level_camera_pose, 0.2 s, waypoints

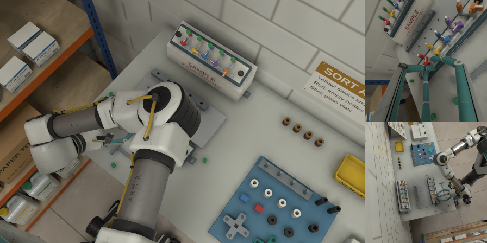R -164 950 407, 53 59 61, -25 80 -55, 30, tips 0 22 186, 19 11 200, -19 11 200. Base. Camera 1006, 0 92 38, 100 0 0
R459738352553559561475580445030t500500500i500500500m500500500 B500500500

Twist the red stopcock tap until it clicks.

R459732352553559561475580445030
